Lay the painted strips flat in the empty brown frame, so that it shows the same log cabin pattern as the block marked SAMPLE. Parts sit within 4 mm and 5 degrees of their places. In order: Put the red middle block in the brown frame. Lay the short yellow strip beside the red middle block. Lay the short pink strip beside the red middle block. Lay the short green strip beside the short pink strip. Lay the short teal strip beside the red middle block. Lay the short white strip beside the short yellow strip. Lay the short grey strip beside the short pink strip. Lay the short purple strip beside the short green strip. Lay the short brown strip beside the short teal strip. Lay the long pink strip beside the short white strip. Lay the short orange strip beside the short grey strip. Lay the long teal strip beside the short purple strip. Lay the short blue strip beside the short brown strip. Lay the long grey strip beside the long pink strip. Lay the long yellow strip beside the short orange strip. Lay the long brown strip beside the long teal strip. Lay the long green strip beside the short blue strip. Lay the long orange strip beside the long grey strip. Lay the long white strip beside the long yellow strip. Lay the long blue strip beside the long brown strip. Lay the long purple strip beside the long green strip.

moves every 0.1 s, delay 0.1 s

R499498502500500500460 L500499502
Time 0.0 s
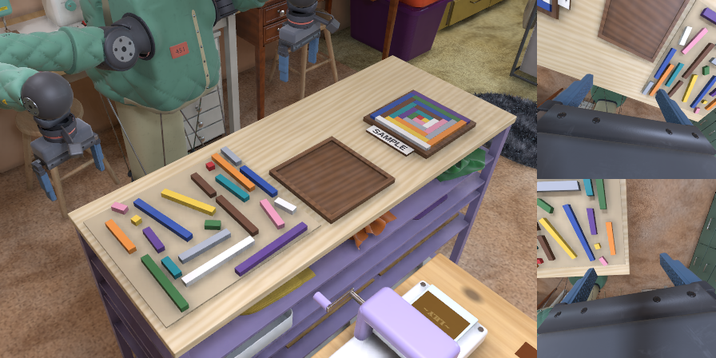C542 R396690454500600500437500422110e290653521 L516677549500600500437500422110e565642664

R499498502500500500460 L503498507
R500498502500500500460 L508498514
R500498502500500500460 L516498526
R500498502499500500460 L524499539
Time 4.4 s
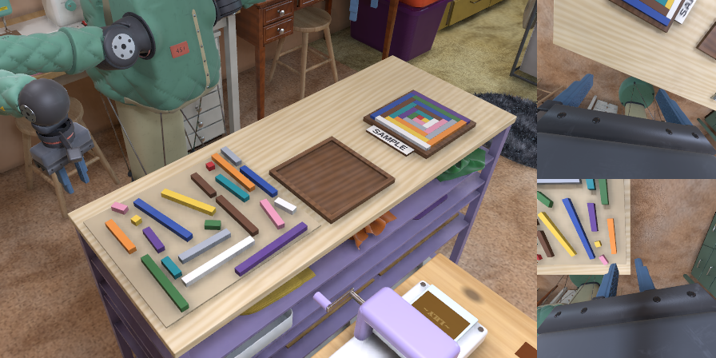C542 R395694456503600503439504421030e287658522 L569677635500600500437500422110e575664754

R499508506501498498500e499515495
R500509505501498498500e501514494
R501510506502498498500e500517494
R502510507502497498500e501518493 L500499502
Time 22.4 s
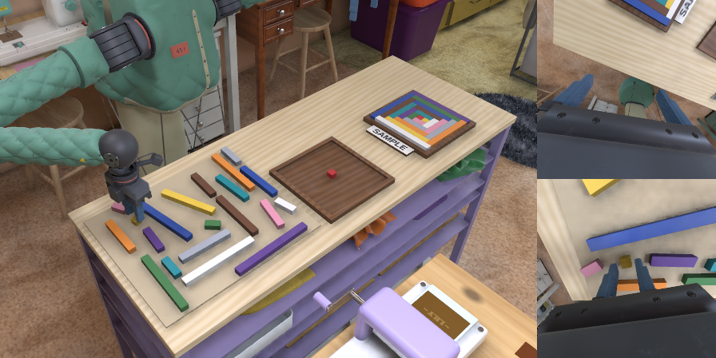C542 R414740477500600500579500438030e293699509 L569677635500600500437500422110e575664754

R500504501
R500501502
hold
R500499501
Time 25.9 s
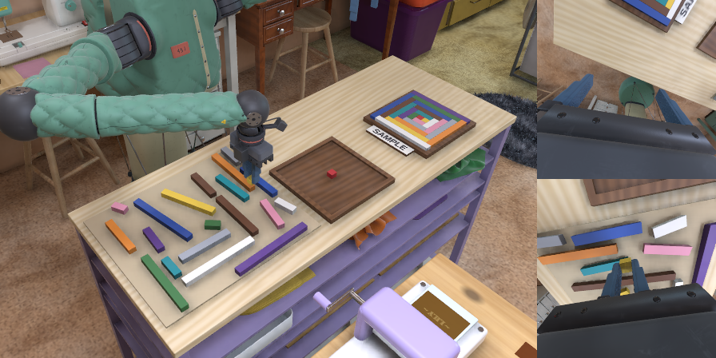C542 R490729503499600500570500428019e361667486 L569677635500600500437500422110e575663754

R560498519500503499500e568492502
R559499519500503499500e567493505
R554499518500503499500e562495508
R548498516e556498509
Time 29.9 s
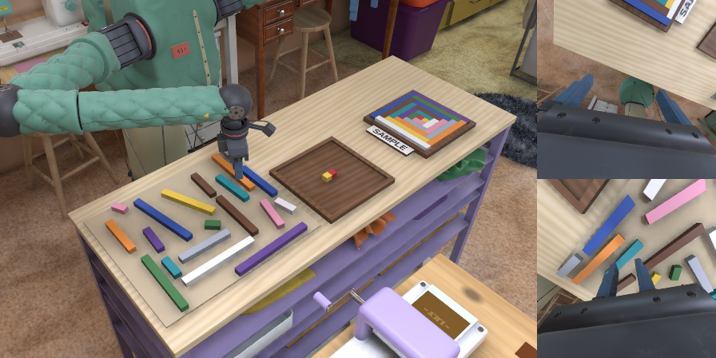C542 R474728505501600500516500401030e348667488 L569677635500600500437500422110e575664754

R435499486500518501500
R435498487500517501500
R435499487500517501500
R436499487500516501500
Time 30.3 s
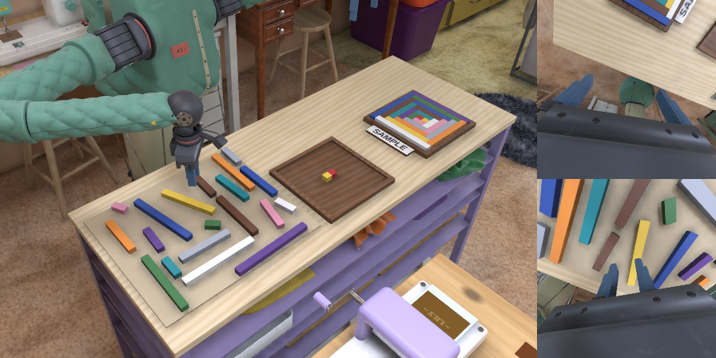C542 R450728499501600500493500400030e319679495 L569677635500600500437500422110e575664754

R437499487500515501500
R435499487500514501500
R440499488500510501500
R448501490500507501500
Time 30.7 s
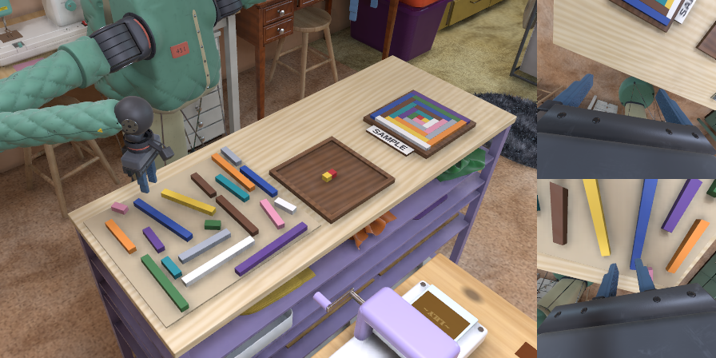C542 R418728492501600500467500406030e295697508 L569677635500600500437500422110e575664754

R461504492e477525521
R477506496
R490503498
hold
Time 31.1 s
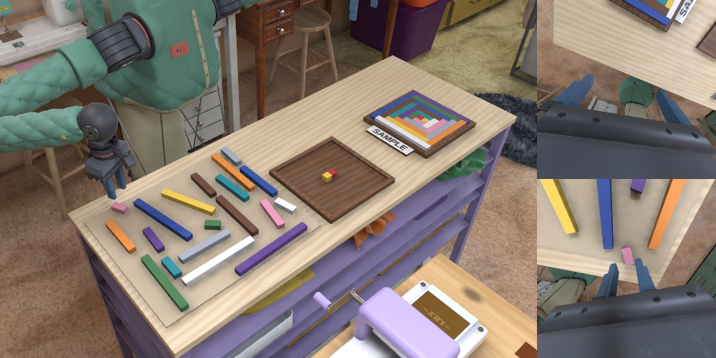C542 R401730488500600500461500408030e284709518 L569677635500600500437500422110e575664754

hold
hold
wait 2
R500498502
R501498502
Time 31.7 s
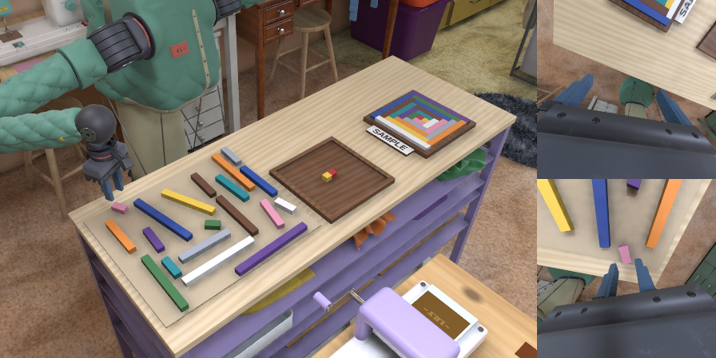C542 R401731488500600500461500408030e283709518 L569677635500600500437500422110e575664754

R501498502
hold
hold
R500509501
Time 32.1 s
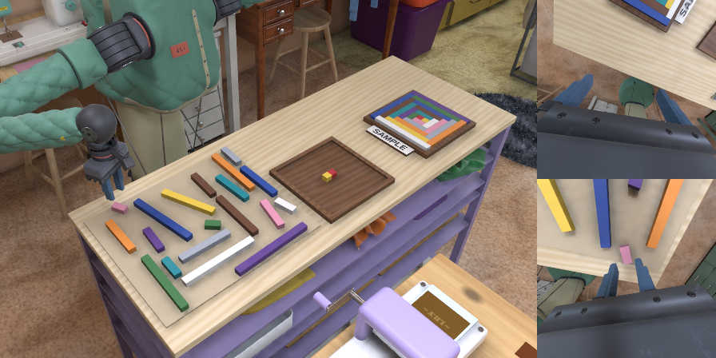C542 R401731488500600500461500408030e283709518 L569677635500600500437500422110e575664754

R500519501
R499522502
R499518502
R500514501
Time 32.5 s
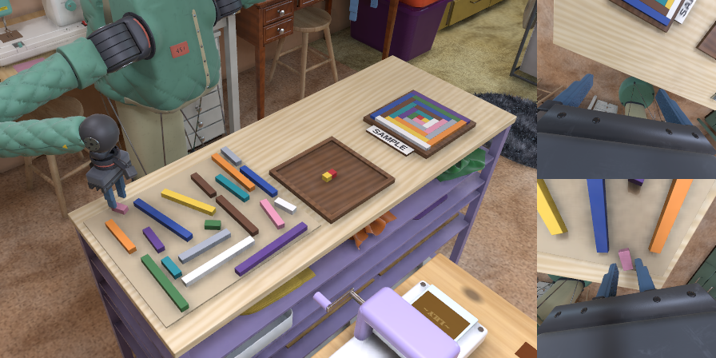C542 R401739488500600500461500408030e282709519 L569677635500600500437500422110e575664754

R500508501
R500504501
hold
hold
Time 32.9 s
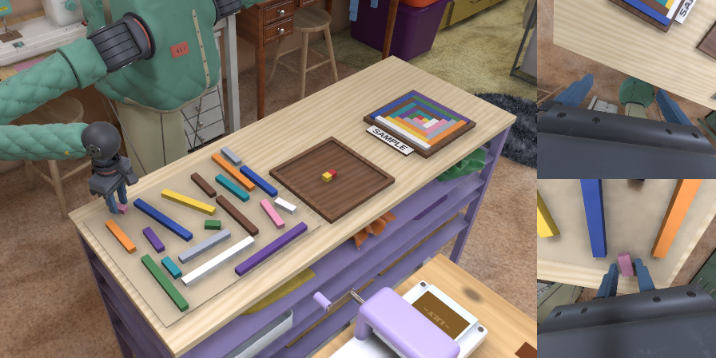C542 R401743488500600500461500408030e281710520 L569677635500600500437500422110e575664754

R500498502500500500485
hold
hold
hold
R500497501
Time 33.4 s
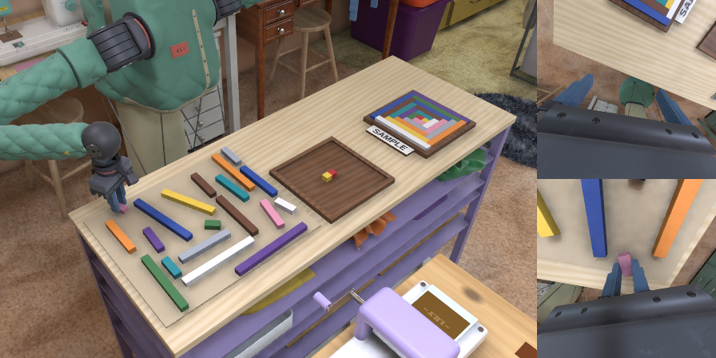C542 R401743488500600500461500408019e281710520 L569677635500600500437500422110e575664754

R500490501
R500482501e506499494
R500478501
R500479501
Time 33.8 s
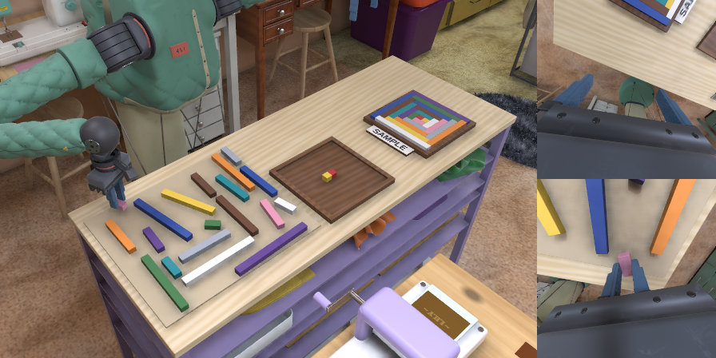C542 R401738488500600500461500408019e282710520 L569677635500600500437500422110e575664754

R500486501
hold
hold
hold
R508496504
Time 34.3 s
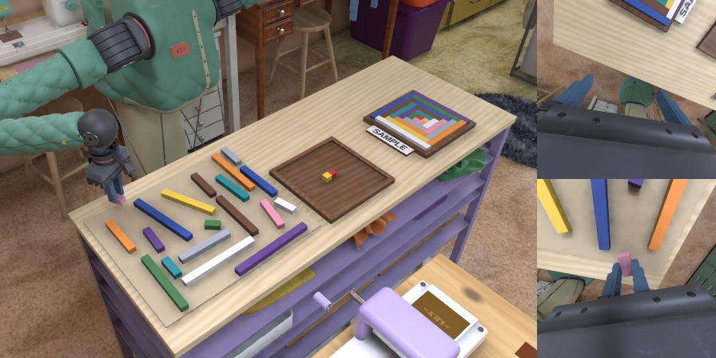C542 R401734488500600500461500408019e283709519 L569677635500600500437500422110e575664754

R519493507500499500500
R534490510500495500500
R546489513500491499500
R555490515500488499500
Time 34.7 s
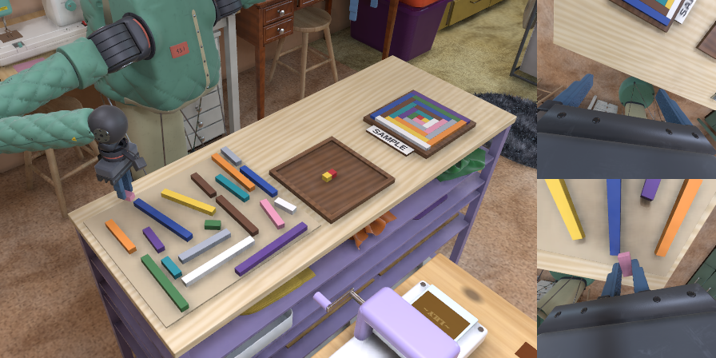C542 R409732490499600500464500407019e288703513 L569677635500600500437500422110e575664754

R559492516500486499500
R560495517500485500500e554456468
R559497518500484500500
R559497518499483499500
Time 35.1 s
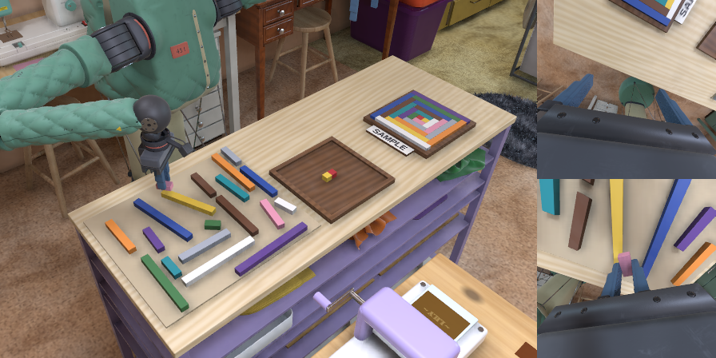C542 R434730497499600500483500401019e309687500 L569677635500600500437500422110e575664754

R560499517500482499500
R560498517500481499500
R559498516500482499500e566473484
R560499517500481499500e569475487
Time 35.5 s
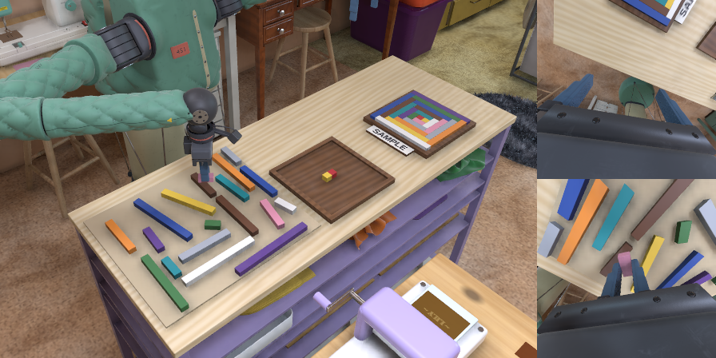C542 R456729503499600500507500400019e334672491 L569677635500600500437500422110e575664754

R561498517500481499500e569479490
R560498517500482499500e569484494
R560498517500483499500e570487497
R559499516500484499500e569490500
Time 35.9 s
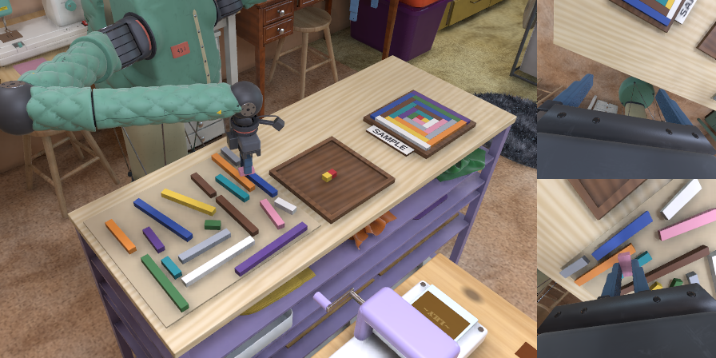C542 R486729512499600500537501407019e363662487 L569677635500600500437500422110e575664754

R559498516500485499500e567494502
R558498516499486499500e566496505
R555498515499488499500e563499507
R548498513500491499500e555501508
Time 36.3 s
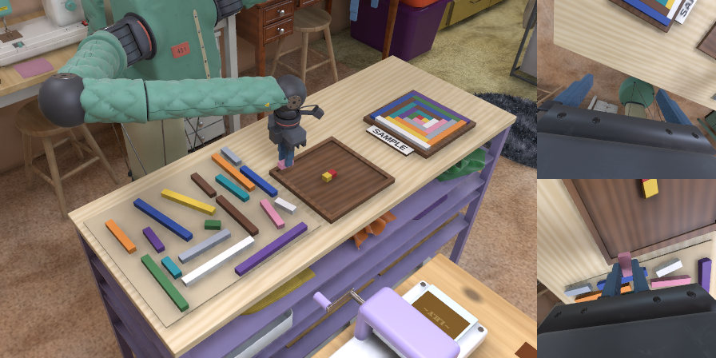C542 R512729519499600500557501418019e390658489 L569677635500600500437500422110e575663754

R541500510500494499500e547502509
R531505507
R523509506
R515514504
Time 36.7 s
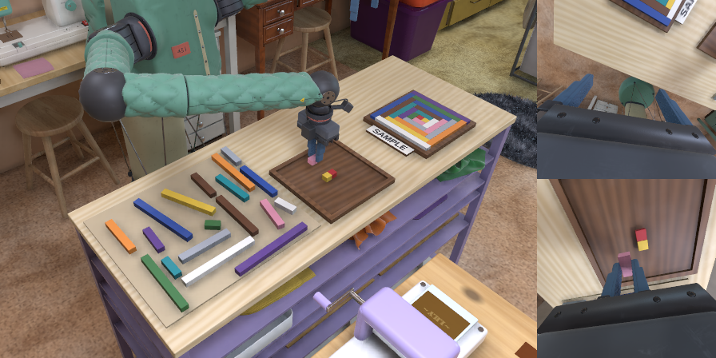C542 R530730525499600500565500424019e409658493 L569678635500600500437500422110e575664754

R508518502
R504517499
R501512497e511507501
R500507498
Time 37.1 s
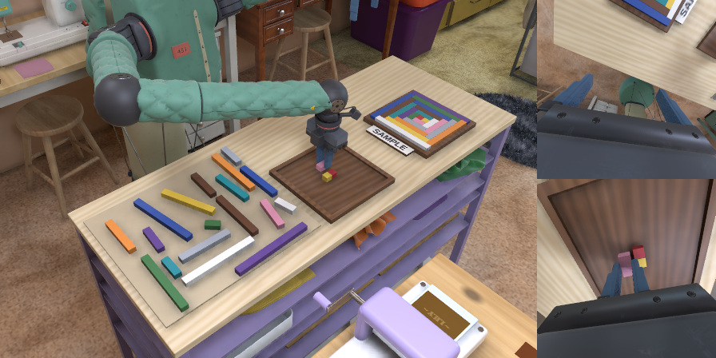C542 R536738526500600500565500424019e414662493 L569677635500600500437500422110e575663754

R500504499
R499502499
R499500499500500500511
hold
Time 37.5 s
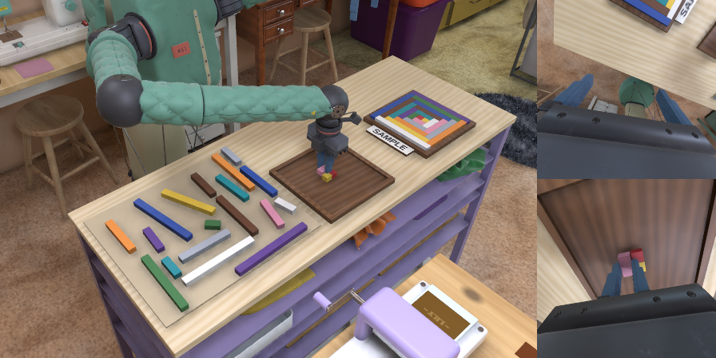C542 R536740525500600500565500424019e415662493 L569677636500600500437500422110e575663754

hold
hold
hold
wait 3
R498499499
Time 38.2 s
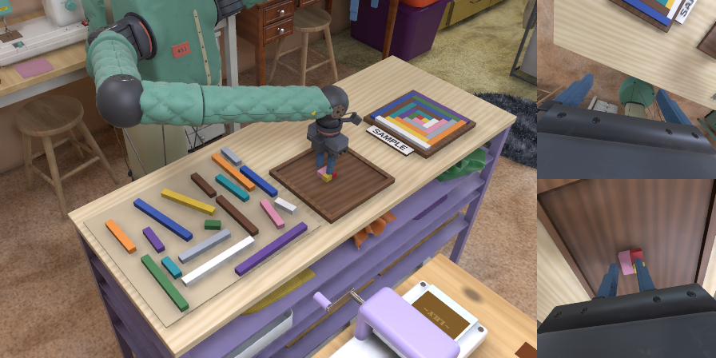C542 R536741525500600500565500424030e415662493 L569677635500600500437500422110e575663754

R497499499
hold
hold
hold
R498490499
